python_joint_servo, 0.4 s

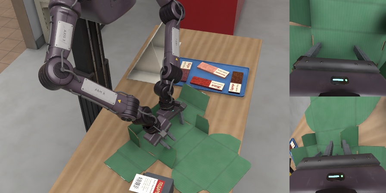R joints 34 55 -82 87 -16 -12 116, 459 -217 79, 40 34 -85, -20 -87 -44, 30. L joints 38 -3 -90 51 -33 -45 104, 408 -93 17, 25 -6 -97, -22 -97 0, 109. Torso joints 937. Base. Camera 908 -1052 1168, -42 62 -66, 85 52 -5
right.servo_j([0.586, 0.959, -1.426, 1.517, -0.287, -0.205, 2.021])
right.gripper.move(0.030)
left.servo_j([0.655, -0.053, -1.570, 0.884, -0.582, -0.784, 1.813])
left.gripper.move(0.109)
torso.move(0.937)
base.move(0.000, 0.000, 0.000)

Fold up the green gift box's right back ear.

right.servo_j([0.505, 0.836, -1.417, 1.279, -0.159, 0.032, 1.979])
left.servo_j([0.652, -0.062, -1.580, 0.858, -0.567, -0.770, 1.804])
left.gripper.move(0.110)
